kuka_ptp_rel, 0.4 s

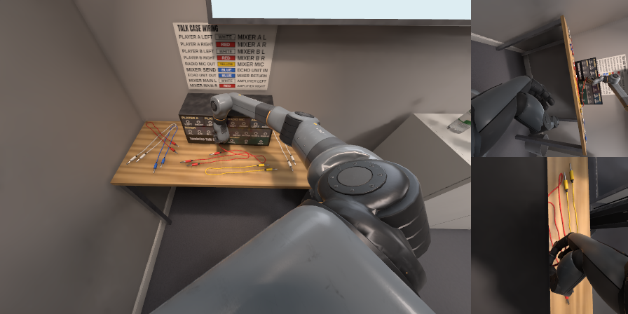R joints 50 45 -48 49 -103 77 -8, 665 -271 899, 59 26 -76, -77 -11 -63, 0, tips 15 39 107, 24 53 109, 6 45 64, -14 43 57. L joints -53 24 -25 74 -28 68 129, 82 148 786, 21 -96 20, -87 -9 49, 24, tips 16 -27 124, 25 -67 125, 6 -67 125, -14 -67 121. Torso joints 742. Base. Head -32 52. Camera 109 -37 1490, 52 -33 -79, -54 -84 0

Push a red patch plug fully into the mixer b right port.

R: PTP_REL {A1 -1.94, A2 2.59, A3 -0.01, A4 6.48, A5 0.05, A6 0.20, A7 3.52}
R: GRIP(9.3)
R: SET_thumb({thumb_x -2.0, thumb_y -21.1, thumb_z 6.4})
R: SET_index({index_x 1.9, index_y 25.6, index_z 6.9})
R: SET_middle({middle_x 0.0, middle_y -1.5, middle_z 10.4})
R: SET_ring({ring_x -0.1, ring_y -1.6, ring_z 6.3})
L: PTP_REL {A1 0.03, A2 0.03, A3 0.02, A4 -0.46, A5 0.15, A6 0.62, A7 -0.28}
L: GRIP(23.9)
SET_base({forward 0.4, left 0.0, turn_left -0.03})
